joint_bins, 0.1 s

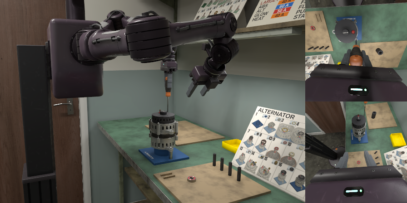R joints 93 81 -83 105 -77 43 33, 433 -270 365, 0 71 -71, 100 0 0, 50. L joints 126 22 -120 93 -73 32 149, 513 111 351, 0 0 -100, 13 99 0, 32. Torso joints 887. Base. Camera -87 -1055 494, 40 90 -17, 91 -40 0

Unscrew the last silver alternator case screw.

128 128 128 128 128 128 128 115 133 126 121 129 135 132 95 54 129 128 128 128
